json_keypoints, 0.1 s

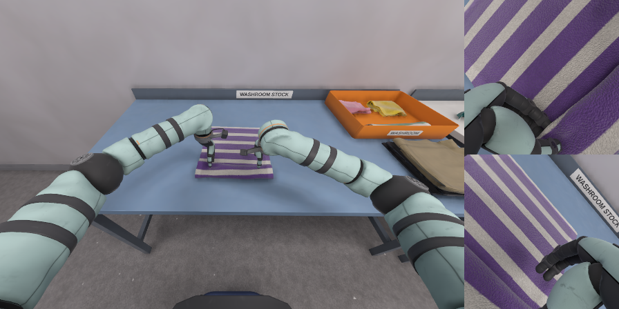R 581 -98 858, -5 1 -100, 100 -2 -5, 49, tips 13 8 104, 17 70 105, 3 70 105. L 588 85 827, -56 1 -83, -83 2 56, 8, tips 13 -28 105, 17 -49 105, 3 -50 106. Base. Head 0 34. Camera 192 0 1295, 69 0 -73, 0 -100 0
{"right": {"points": [587.0, -98.2, 978.3, 546.8, -96.7, 860.1, 615.8, -98.4, 856.8], "thumb": [12.6, 8.3, 104.3], "index": [17.5, 69.8, 105.1], "middle": [3.3, 70.2, 105.2]}, "left": {"points": [654.9, 84.3, 926.1, 576.0, 85.5, 834.6, 599.4, 84.9, 818.8], "thumb": [13.1, -28.2, 104.5], "index": [17.3, -48.5, 105.1], "middle": [3.0, -49.6, 105.6]}, "base": [0.0, 0.0, 0.000], "head": [0.000, 0.599]}

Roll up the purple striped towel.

{"right": {"points": [564.6, -97.0, 983.3, 538.0, -96.7, 861.3, 606.9, -98.3, 865.8], "thumb": [12.6, 8.8, 104.4], "middle": [3.1, 70.5, 105.1]}, "left": {"points": [654.9, 84.3, 926.1, 576.4, 85.6, 834.4, 599.1, 85.0, 819.0], "thumb": [13.5, -28.7, 104.2], "index": [17.3, -48.2, 105.0], "middle": [3.0, -49.4, 105.5]}, "base": [0.2, 0.0, 0.000], "head": [0.000, 0.597]}
